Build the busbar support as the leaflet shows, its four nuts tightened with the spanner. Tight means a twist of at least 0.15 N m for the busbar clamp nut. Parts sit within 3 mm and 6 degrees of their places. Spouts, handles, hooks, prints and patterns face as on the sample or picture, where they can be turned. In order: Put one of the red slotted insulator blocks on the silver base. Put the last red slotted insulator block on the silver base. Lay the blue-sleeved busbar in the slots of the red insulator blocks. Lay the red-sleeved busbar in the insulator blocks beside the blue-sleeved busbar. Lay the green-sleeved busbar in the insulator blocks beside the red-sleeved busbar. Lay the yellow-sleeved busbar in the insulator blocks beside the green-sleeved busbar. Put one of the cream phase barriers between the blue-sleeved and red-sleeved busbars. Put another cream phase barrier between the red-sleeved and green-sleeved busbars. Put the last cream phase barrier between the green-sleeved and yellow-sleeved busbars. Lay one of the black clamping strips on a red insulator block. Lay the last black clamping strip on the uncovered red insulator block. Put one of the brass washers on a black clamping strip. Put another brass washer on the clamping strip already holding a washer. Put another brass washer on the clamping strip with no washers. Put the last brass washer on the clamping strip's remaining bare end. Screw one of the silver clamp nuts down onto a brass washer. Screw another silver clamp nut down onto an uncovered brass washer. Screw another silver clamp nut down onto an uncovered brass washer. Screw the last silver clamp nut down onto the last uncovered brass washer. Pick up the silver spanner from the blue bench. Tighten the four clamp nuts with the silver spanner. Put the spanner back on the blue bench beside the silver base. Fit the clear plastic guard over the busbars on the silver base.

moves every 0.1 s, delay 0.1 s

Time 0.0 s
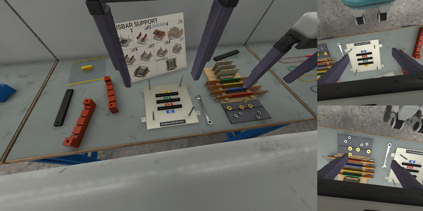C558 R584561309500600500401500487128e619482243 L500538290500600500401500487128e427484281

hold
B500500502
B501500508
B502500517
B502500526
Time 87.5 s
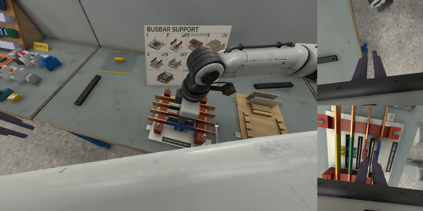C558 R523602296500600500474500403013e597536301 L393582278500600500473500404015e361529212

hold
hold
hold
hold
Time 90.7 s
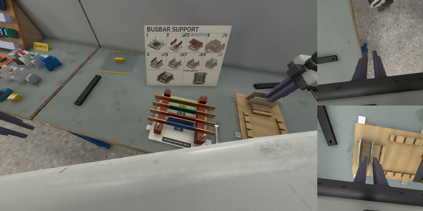C558 R624599319500600500474500403016e635528245 L393582278500600500473500404015e361529212

hold
hold
hold
R500500500500501500484
hold
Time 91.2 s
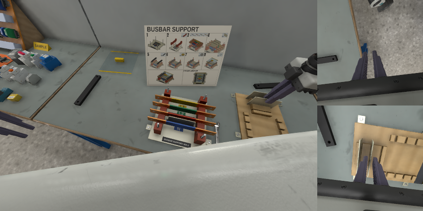C558 R625601319500600500474500403016e635528245 L394582278500600500473500404015e361529212

hold
hold
hold
hold
R500492500
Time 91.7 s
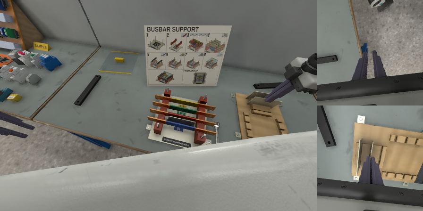C558 R625601319500600500473500404002e635528245 L393582278500600500473500404015e361529212

R498484500
R491475499
R482470497
R465473495
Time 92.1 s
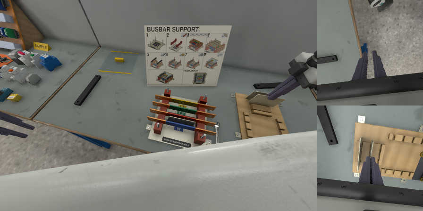C558 R623595319500600500473500404002e635528245 L393582278500600500473500404015e361529212

R448480493
R441483492
R441483491
R441483491
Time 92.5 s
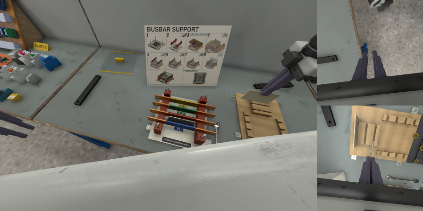C558 R603584317501600501473501404002e634528249 L394582278500600500473500404015e361529212

R441483492
R441484492e485499538 Le499500500
R440487491e481497542
R440496491e477500544
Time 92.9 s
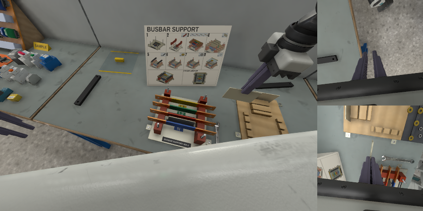C558 R576577313501600500473501404002e630529264 L394582278500600500473500404015e361529212

R440506491e472502544
R440510491e468502543 L500500500
R440512491
R440514492
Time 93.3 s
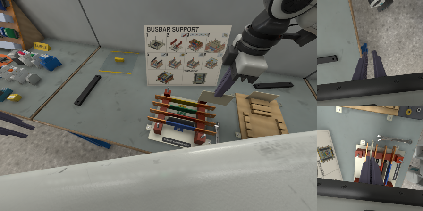C558 R550578309501600500473500404002e617529284 L393582278500600500473500404015e361529212

R445517492
R461528494
R479538497
R493533499
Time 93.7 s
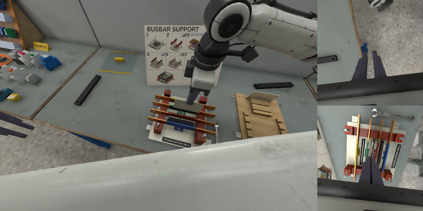C558 R527587306501600500473500404002e600533299 L394582278500600500473500404015e362529212

R499523500
R501511500
R501503500
hold
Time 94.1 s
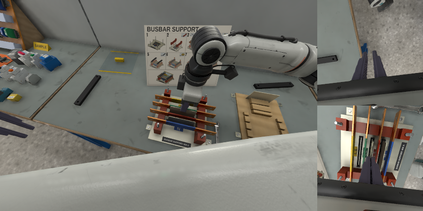C558 R525597306500600500473500404002e599539299 L393582278500600500473500404015e361529212

hold
hold
R500501500500499500500
R499502500
R499503500
